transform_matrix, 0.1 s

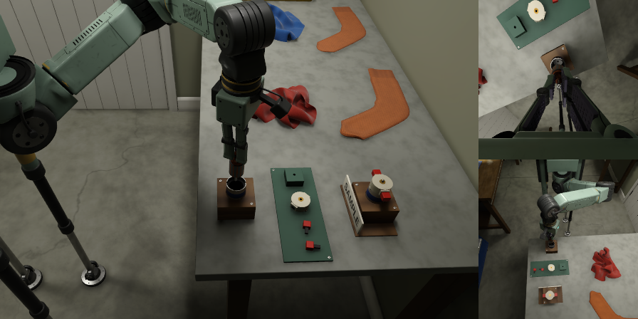R 664 -99 176, 0 0 -100, -45 -89 0, 11. Base. Camera 621 -600 683, 6 68 -73, 100 -5 4
matrix: 0.895 -0.447 0.001 0.664 -0.447 -0.895 -0.002 -0.099 0.001 0.001 -1.000 0.176; gripper: 0.011
base: 0.000 0.000 0.000

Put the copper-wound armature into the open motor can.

matrix: 0.895 -0.447 0.001 0.664 -0.447 -0.895 -0.002 -0.099 0.002 0.001 -1.000 0.168; gripper: 0.000
